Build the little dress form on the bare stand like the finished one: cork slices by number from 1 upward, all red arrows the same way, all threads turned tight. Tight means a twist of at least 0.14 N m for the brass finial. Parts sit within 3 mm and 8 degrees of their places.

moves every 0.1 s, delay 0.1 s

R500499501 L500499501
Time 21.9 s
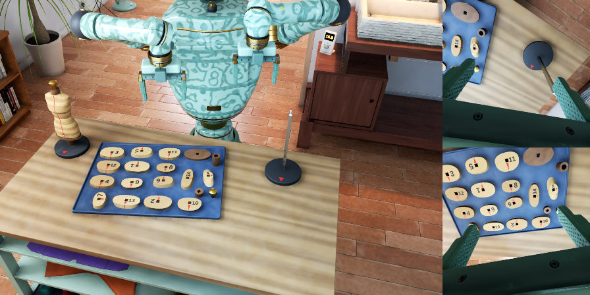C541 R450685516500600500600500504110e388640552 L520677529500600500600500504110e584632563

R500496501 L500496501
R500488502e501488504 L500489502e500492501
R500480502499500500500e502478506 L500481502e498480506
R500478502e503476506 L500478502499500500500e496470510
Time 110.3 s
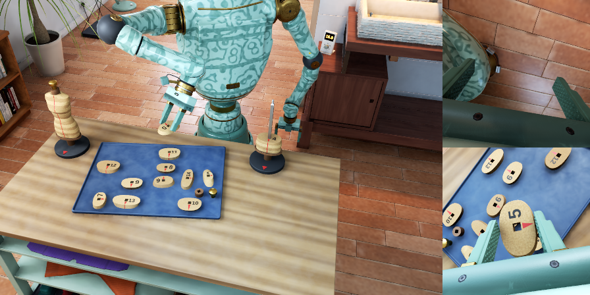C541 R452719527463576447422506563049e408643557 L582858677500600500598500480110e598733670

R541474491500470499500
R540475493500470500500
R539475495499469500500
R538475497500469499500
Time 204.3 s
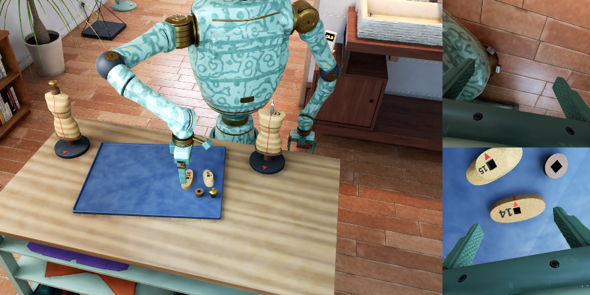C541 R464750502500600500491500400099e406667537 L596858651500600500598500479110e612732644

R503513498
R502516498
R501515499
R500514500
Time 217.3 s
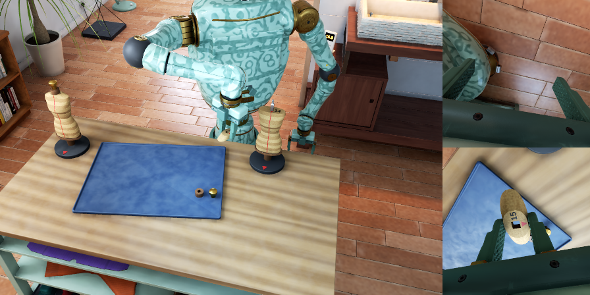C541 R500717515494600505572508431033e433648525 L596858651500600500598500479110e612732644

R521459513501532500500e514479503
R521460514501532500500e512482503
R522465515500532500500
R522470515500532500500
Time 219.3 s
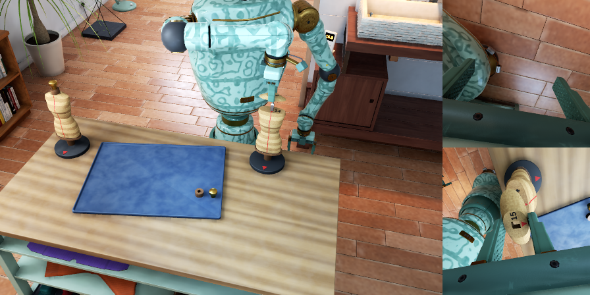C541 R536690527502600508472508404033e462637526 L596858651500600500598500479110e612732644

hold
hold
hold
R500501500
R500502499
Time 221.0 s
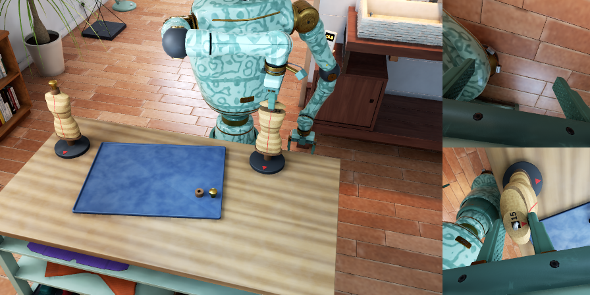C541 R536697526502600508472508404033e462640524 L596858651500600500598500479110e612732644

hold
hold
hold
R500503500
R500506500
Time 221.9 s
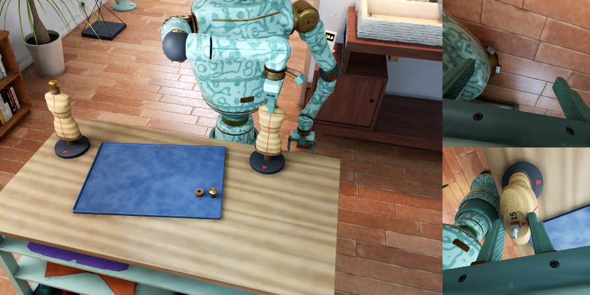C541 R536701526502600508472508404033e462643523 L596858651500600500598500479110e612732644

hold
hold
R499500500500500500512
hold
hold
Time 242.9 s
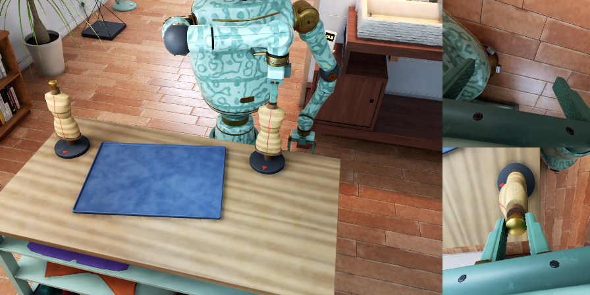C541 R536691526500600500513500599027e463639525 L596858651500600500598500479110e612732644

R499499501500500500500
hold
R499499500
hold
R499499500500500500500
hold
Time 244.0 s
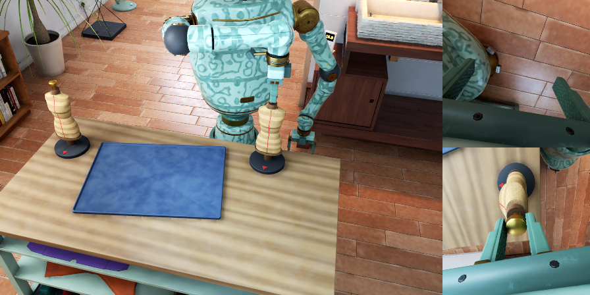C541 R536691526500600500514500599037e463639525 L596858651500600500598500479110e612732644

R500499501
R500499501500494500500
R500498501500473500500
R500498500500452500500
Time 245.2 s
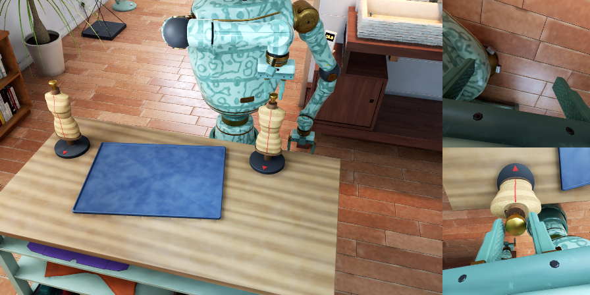C541 R536691526500600500400500498035e464634527 L596858651500600500598500479110e612732644

R500500500500443500500
R500500500500443500500
R500499500500442500500
R499499500500442500500
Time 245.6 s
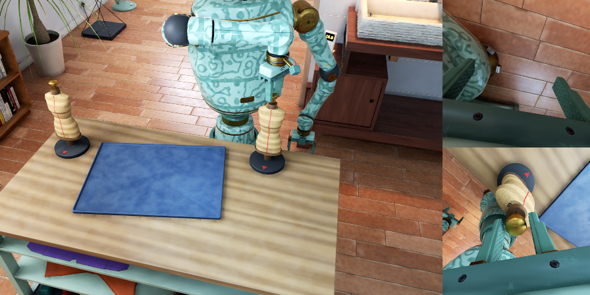C541 R536691526500600500438500421035e464632528 L596858651500600500598500479110e612732644

R499500500500442500500
R500500501500443500500
R500499501501443500500
R500499500501442500500
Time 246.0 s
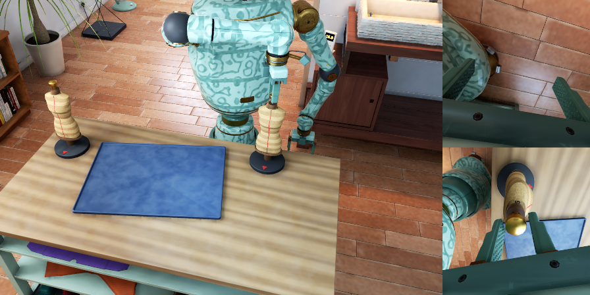C541 R536691526500600500533500405035e464631528 L596858651500600500598500479110e612732644

R500500500500442500500
R500500500500442500500
R499499500500443500500
R499499500500448500489
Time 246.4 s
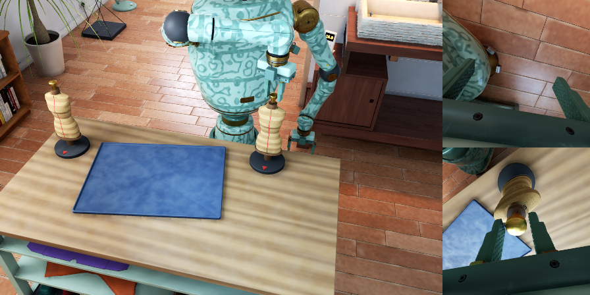C541 R536691526500600500590500456035e464630529 L596858651500600500598500479110e612732644

R500500501500469500500
R500500501
hold
R499500501500506500500
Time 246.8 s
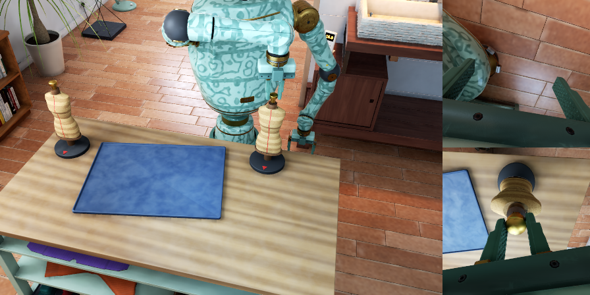C541 R536691526500600500600500503027e464630529 L596858651500600500598500479110e612732644

R499500501500527500500
R499500501500548500500
R499500501500557500500
R500500501500558500500
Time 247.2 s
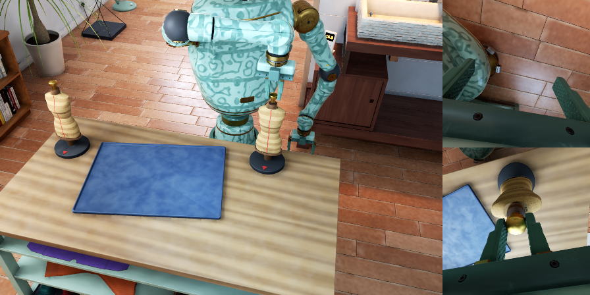C541 R536691526500600500589500455027e464630529 L596858651500600500598500479110e612732644

R500500501500558500500
R500500501500558499500
R500500500500558499500
R500500500500558500500
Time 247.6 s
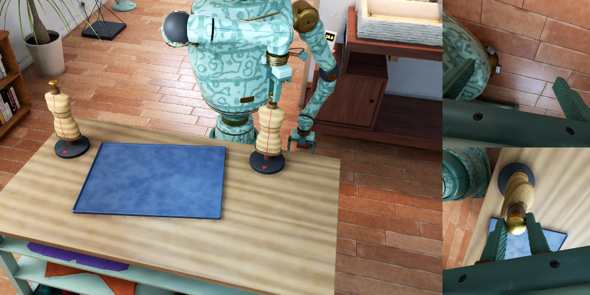C541 R536691526500600500531500405027e463631528 L596858651500600500598500479110e612732644

R500500500500558500500
R500500500500558500500
R500500500500558500500
R500500500500558500500
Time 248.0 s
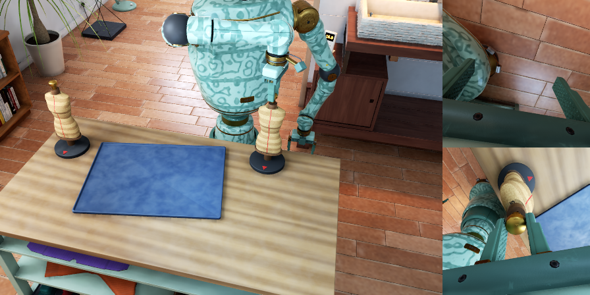C541 R536691526500600500446500416027e463632528 L596858651500600500598500479110e612732644

R500500499500558500500
R500500499500558500500
R500500499500558500500
R499500499499558500500
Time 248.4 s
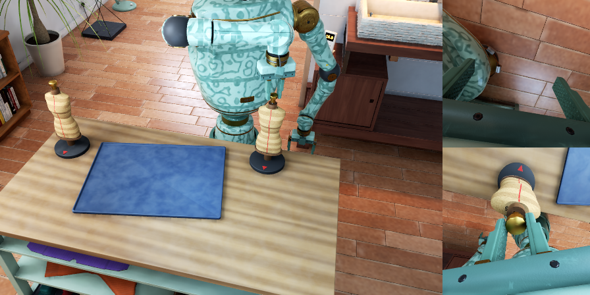C541 R536691526500600500400500500027e463634527 L596858651500600500598500479110e612732644

R499500499499558501500
R499500499500558500500
R499500499500558500500
R499500499500558500500
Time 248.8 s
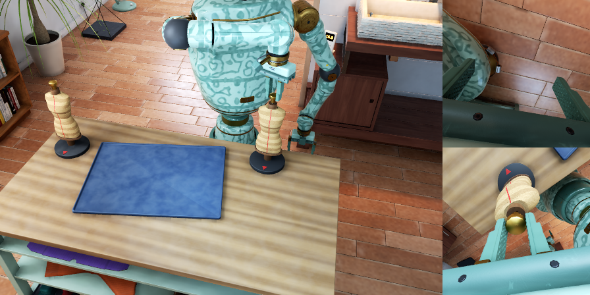C541 R536691526500600500428500570027e463635526 L596858651500600500598500479110e612732644

R499500500500558500500
R499500500500552500500
R498500500500531500500
hold
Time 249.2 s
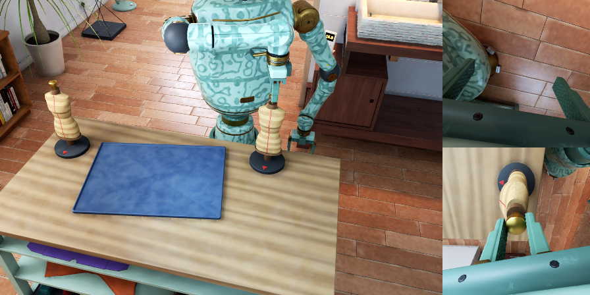C541 R536691526500600500506500600027e464637526 L596858651500600500598500479110e612732644

hold
R499500500500500501510
R498500500500500501508
R499500500500499500500
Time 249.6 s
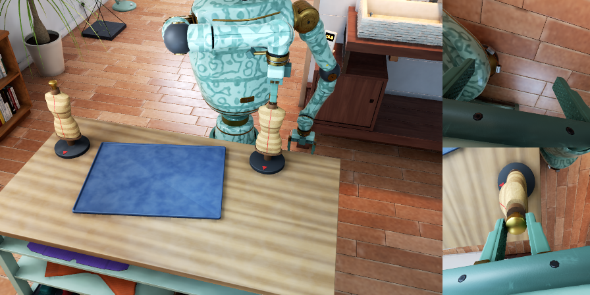C541 R536691526500600500515500599035e464638526 L596858651500600500598500479110e612732644

R500500501500484500500
R501500501500461500500
R500499501500446500500
R500499500500442500500
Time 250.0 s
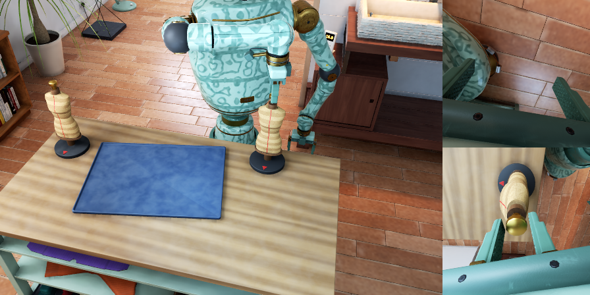C541 R536691526500600500476500597035e463636526 L596858651500600500598500479110e612732644

R500499500500442500500
R500500500500442500500
R500500501500442500500
R500499500500442500500
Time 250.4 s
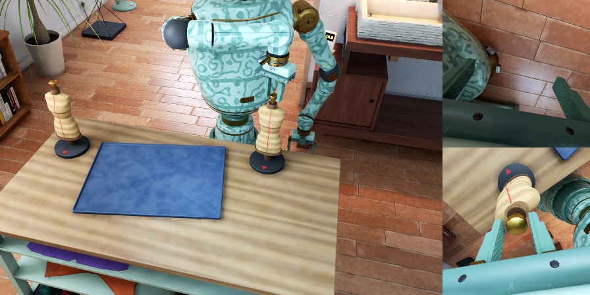C541 R536691526500600500409500542035e464634527 L596858651500600500598500479110e612732644

R500499500500442500500
R500500500500442500500
R499500500500442500500
R499499501500442500500
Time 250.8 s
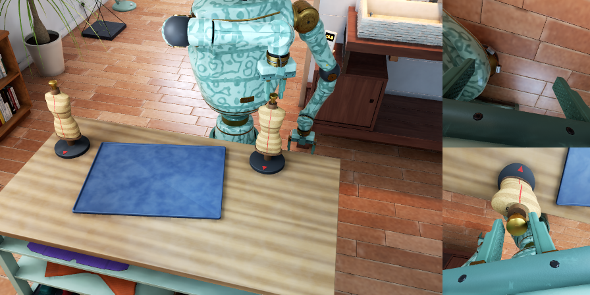C541 R536691526500600500406500466035e464633527 L596858651500600500598500479110e612732644

R500499501500442500500
R500500500500442500500
R500500500500442500500
R500499500500443500500
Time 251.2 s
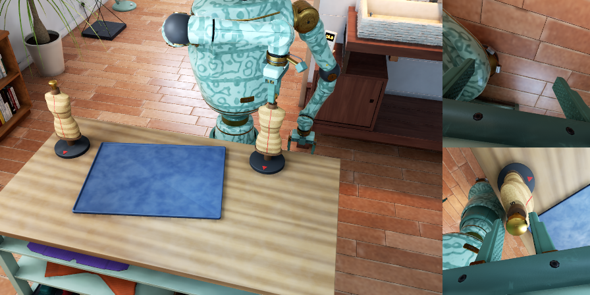C541 R536691526500600500478500402035e464631528 L596858651500600500598500479110e612732644

R499499500500443500500
R499500500500442500500
R500500500501442500500
R500500500501442500500
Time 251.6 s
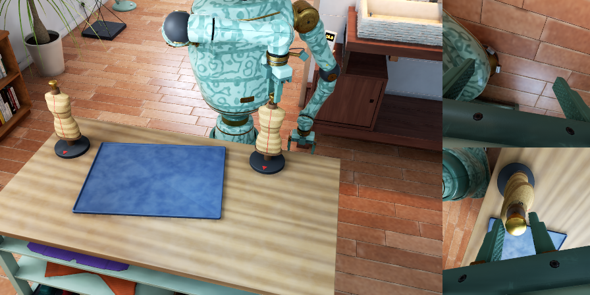C541 R536691526500600499552500415035e464631529 L596858651500600500598500479110e612732644

R500499501500442500500
R500499501500442500489
R500499501500458500500
R500500500500482500500
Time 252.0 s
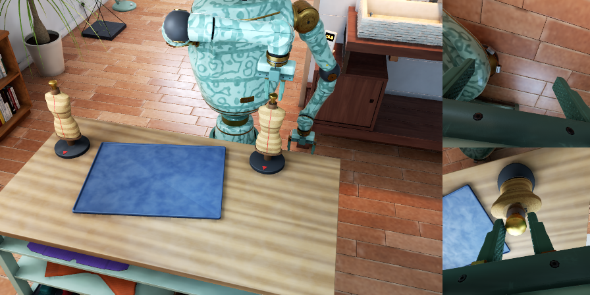C541 R536691526500600500599500487027e464630529 L596858651500600500598500479110e612732644

R500500500500511500500
R500500500500539500500
R500500500500554500500
R500500500500558500500
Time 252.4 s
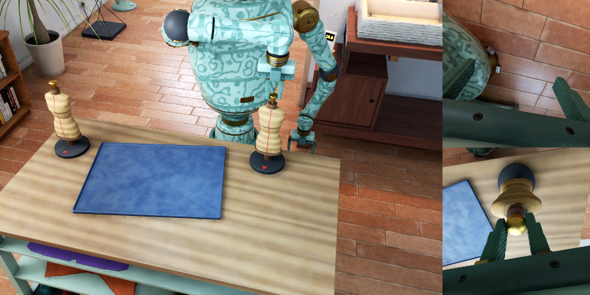C541 R536691526500600500597500475027e464630529 L596858651500600500598500479110e612732644

R500500500500558500500
R500500500500558500500
R500500500500558500500
R500500500500558500500
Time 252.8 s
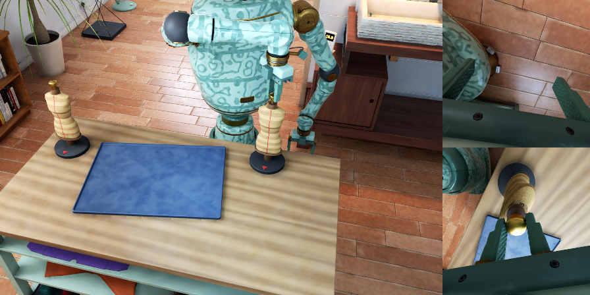C541 R536691526500600500531500405027e464631528 L596858651500600500598500479110e612732644

R500500500499558500500
R500500500499558500500
R500500500500558500500
R500500500500558500500
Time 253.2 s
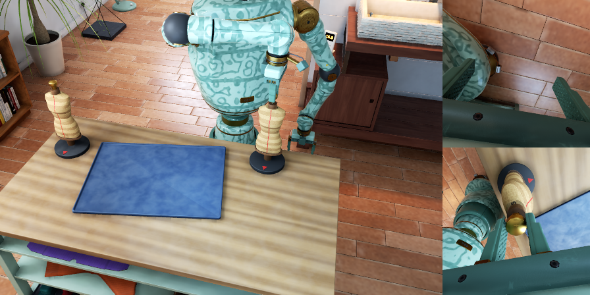C541 R536691526500600500456500410027e464632528 L596858651500600500598500479110e612732644

R500500500500557500500
R500500500500558500500
R500500500500558500500
R500500500500558500500
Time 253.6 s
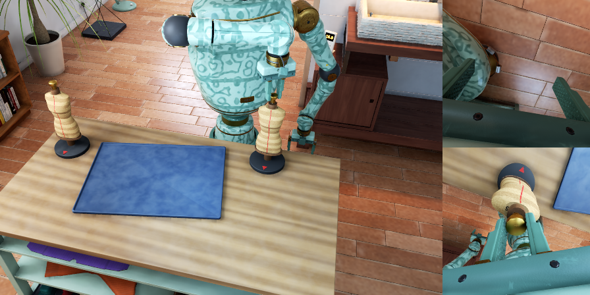C541 R536691526500600500403500477027e464633527 L596858651500600500598500479110e612732644

R500500500500558500500
R500500500500558500500
R500500500500558500500
R500500500500558500500
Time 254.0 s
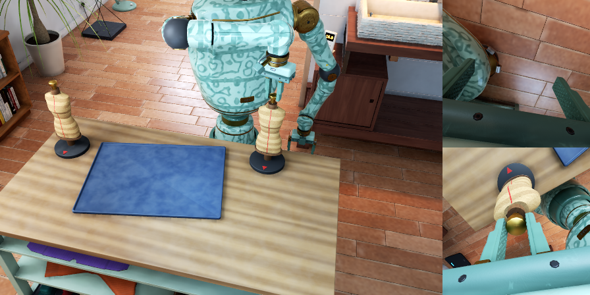C541 R536691526500600500428500570027e463635526 L596858651500600500598500479110e612732644

R500500500500558500500
R500500500500557500500
R500500500500542500500
R500500500500519500500
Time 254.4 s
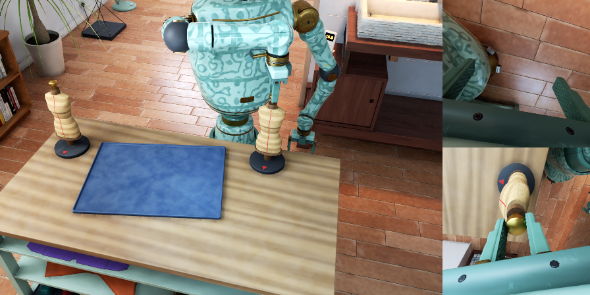C541 R536691526500600500505500600027e463637526 L596858651500600500598500479110e612732644

hold
hold
R500500500500500500510
R500500500500500500508
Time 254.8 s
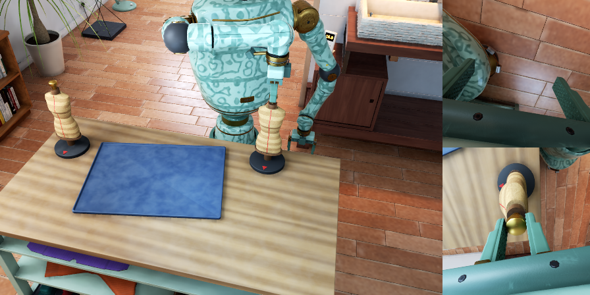C541 R536691526500600500514500599032e463637526 L596858651500600500598500479110e612732644

R500500500500494500500
R500499501500473500500
R500499501500452500500
R500500501500444500500
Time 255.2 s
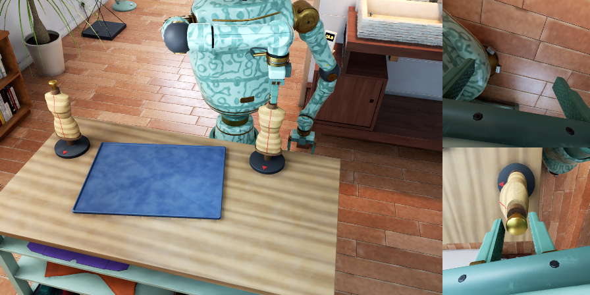C541 R536691526500600500496500600035e464637526 L596858651500600500598500479110e612732644

R500500500500442500500
R499499500500442500500
R499499500500442500500
R500500500500442500500
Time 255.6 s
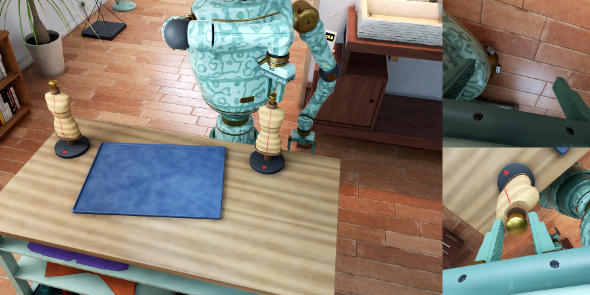C541 R536691526500600500421500561035e464635527 L596858651500600500598500479110e612732644

R500500501500442500500
R500499500500442500500
R500499500500442500500
R500500500500442499500
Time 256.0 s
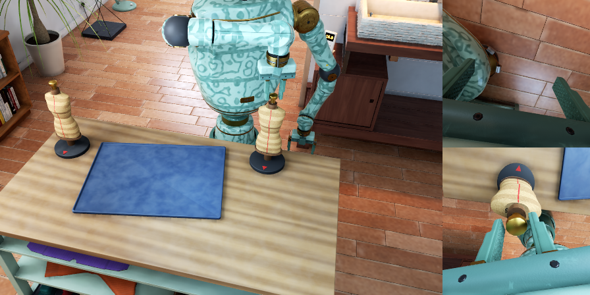C541 R536691526500600500406500466035e464633528 L596858651500600500598500479110e612732644

R499500500500442499500
R499499500500443500500
R500499501500443500500
R500500501500442500500
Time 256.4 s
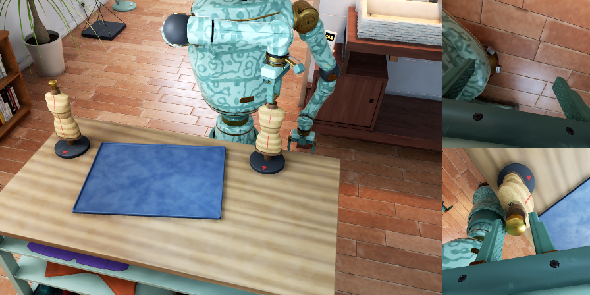C541 R536691526500600500466500406035e464632528 L596858651500600500598500479110e612732644

R500500500500442500500
R500500500500442500500
R500499500500442500500
R500499500500442500500
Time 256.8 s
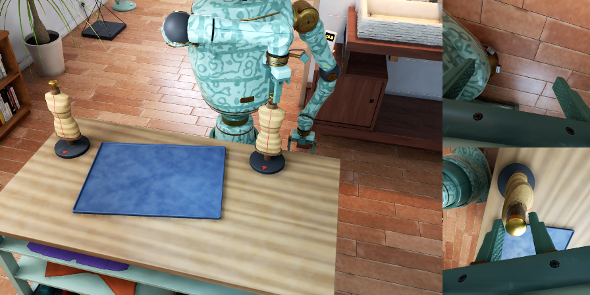C541 R536691526500600500552500415035e464631529 L596858651500600500598500479110e612732644

R499500500500442500500
R499500501500442500500
R500499501500448500489
R500499500500469500500
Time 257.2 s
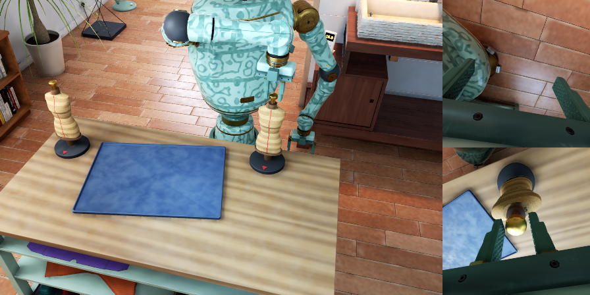C541 R536691526500600500597500476035e464630529 L596858651500600500598500479110e612732644

hold
R500500500500499500500
R500500500500506500500
R500500500500527500500
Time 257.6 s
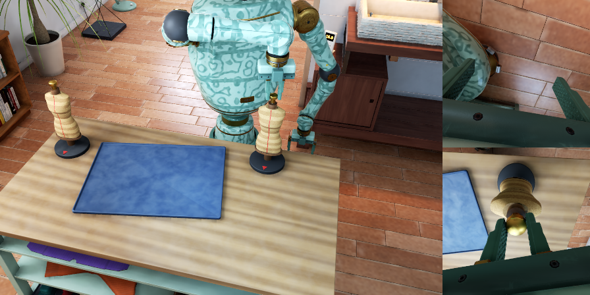C541 R536691526500600500600500504027e464630529 L596858651500600500598500479110e612732644

R500500500500548500500
R500500500500557500500
R500500500500558500500
R500500500500558500500
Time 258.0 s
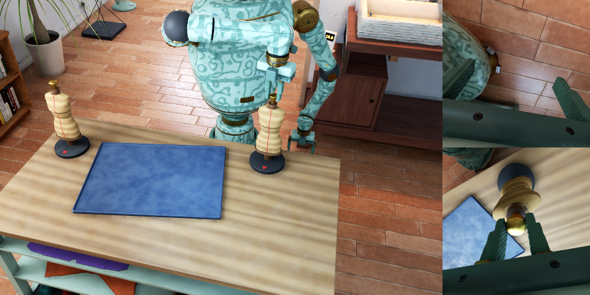C541 R536691526500600500584500445027e464631529 L596858651500600500598500479110e612732644

R500500500500558500500
R500500500500558500500
R500500500500558500500
R500500500500558500500
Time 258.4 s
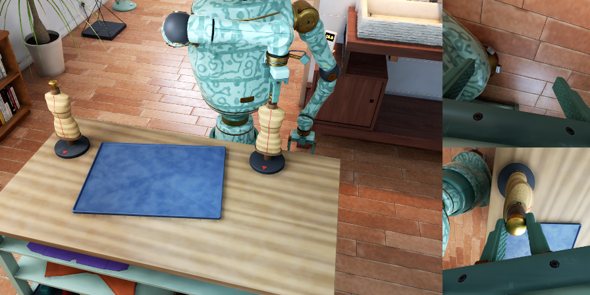C541 R536691526500600500510500400027e464631528 L596858651500600500598500479110e612732644

R500500500500554500500
R500500500500539500500
R500500500500526500500
R500500500500520500500
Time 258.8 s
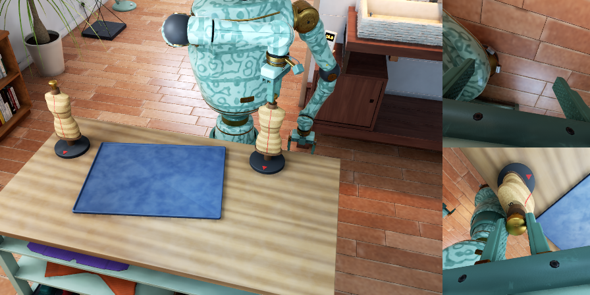C541 R536691526500600500438500421027e464632528 L596858651500600500598500479110e612732644

R500500500500519500500
R500499500500519500500
R500499500500523500500
R500500500499537500500
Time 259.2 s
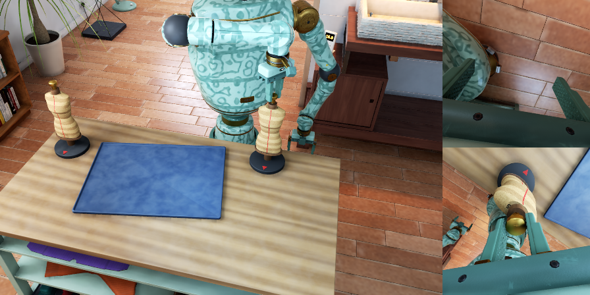C541 R536691526500600500415500448027e464633528 L596858651500600500598500479110e612732644

R500500500499551500500
R500500500500557500500
R500500500500558500500
R500500500500558500500
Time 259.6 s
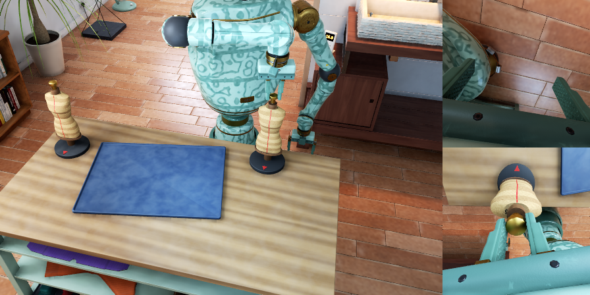C541 R536691526500600500401500511027e464634527 L596858651500600500598500479110e612732644

R500500500500558500500
R500500500500558500500
R500500500500558500500
R500500500500558500500
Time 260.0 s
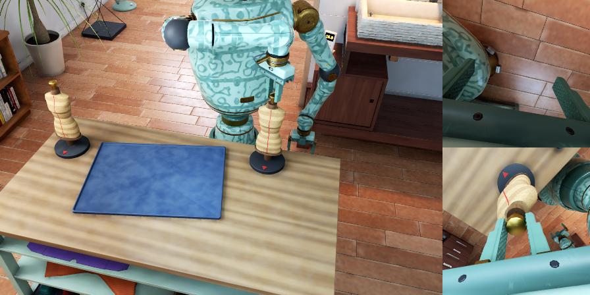C541 R536691526500600500455500590027e464636526 L596858651500600500598500479110e612732644

R500500500500552500500
R500499500500531500500
hold
hold
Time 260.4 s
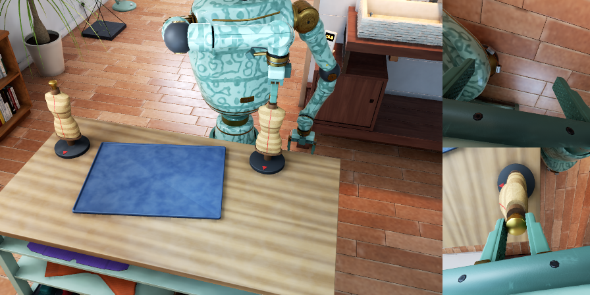C541 R536691526500600500514500599027e464637526 L596858651500600500598500479110e612732644

R500499500500500500510
R500499500500500500508
hold
R500500501500484500500
